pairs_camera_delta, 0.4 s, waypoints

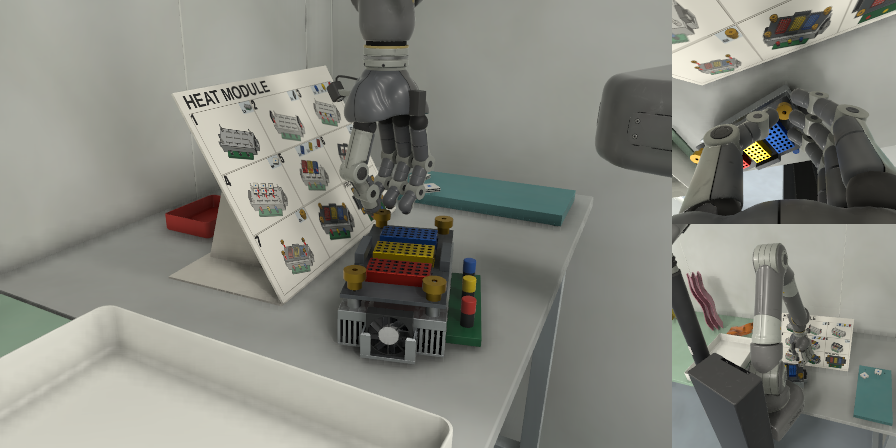R 65 -40 802, 0 94 35, 73 -24 64, 13, tips 0 -20 176, 30 17 178, 0 17 178, -30 17 178. Base. Camera 361, 0 -94 -35

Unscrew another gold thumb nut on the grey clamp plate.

position x=+0 y=+0 z=+0 rotation rx=+0.4 ry=+48.0 rz=+18.0 thumb thumb_x=+0 thumb_y=+0 thumb_z=+0 index index_x=+0 index_y=+0 index_z=+0 middle middle_x=+0 middle_y=+0 middle_z=+0 ring ring_x=+0 ring_y=+0 ring_z=+0 | base forward=+0 left=+0 turn_left=+0.0
